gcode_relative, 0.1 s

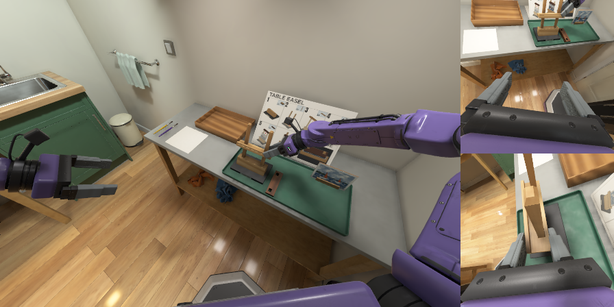R 576 -227 149, 31 65 -69, 77 -60 -21, 43. L 407 296 287, 36 -67 -65, -87 -49 1, 94. Camera 130 -9 632, 68 -7 -73, -11 -99 0

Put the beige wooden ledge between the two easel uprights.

T1 G91 G1 X-2.3 Y1.8 Z-11.8 A0.0 B0.0 C0.0 S33.0
